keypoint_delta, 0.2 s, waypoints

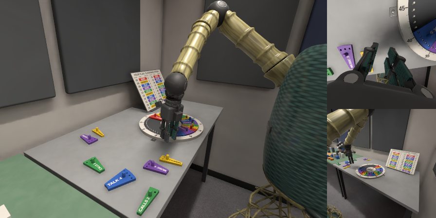R 37 341 627, -6 99 9, 80 -1 60, 28. Camera 417, 2 33 94, 100 -5 0

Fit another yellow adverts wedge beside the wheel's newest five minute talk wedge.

R482513475512502482513503481
